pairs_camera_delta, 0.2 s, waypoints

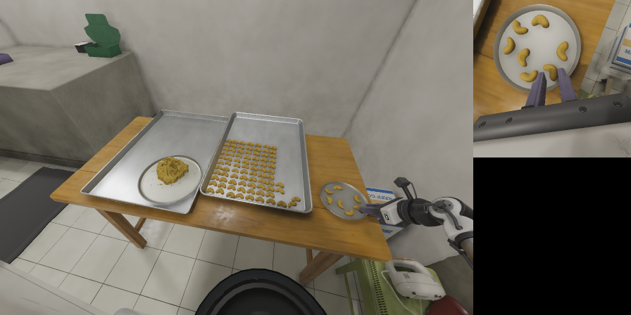R 470 182 638, -22 21 95, 93 -26 27, 21. Base. Camera 615, 0 -71 -70

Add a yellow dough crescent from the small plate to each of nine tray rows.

position x=-4 y=+4 z=+17 | base forward=+0 left=+0 turn_left=+0.0
